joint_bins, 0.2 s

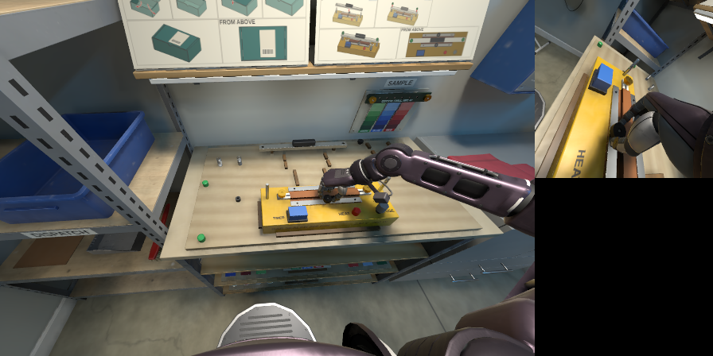R joints 84 74 -94 115 102 -48 -31, 424 -208 102, 1 0 -100, 42 91 0, 12, tips 12 21 105, 14 53 106, 6 38 59, -8 35 52, -18 34 46. Torso joints 684. Base. Camera 129 -8 543, 66 -4 -75, -7 -100 0

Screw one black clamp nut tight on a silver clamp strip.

128 128 128 128 128 128 128 54 128 124 128 127 132 128 128 128 128 128 128 128 128 128 128 128 128 128 128
